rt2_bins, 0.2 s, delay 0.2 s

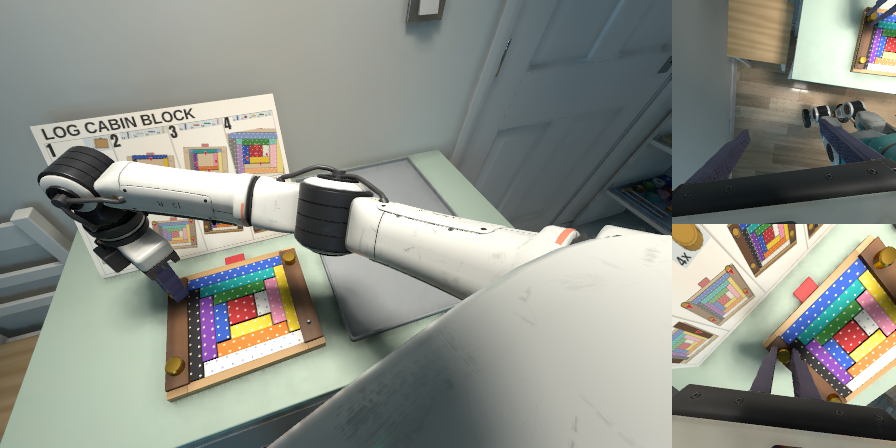R 529 50 44, 0 0 -100, -93 -37 0, 25. L 260 402 307, 0 0 -100, 0 -100 0, 128. Base. Head -34 48. Camera 135 -45 524, 55 -38 -74, -56 -83 0

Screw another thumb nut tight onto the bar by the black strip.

0 128 127 128 128 128 85 175 128 128 128 128 128 128 0 128 128 128 128 128
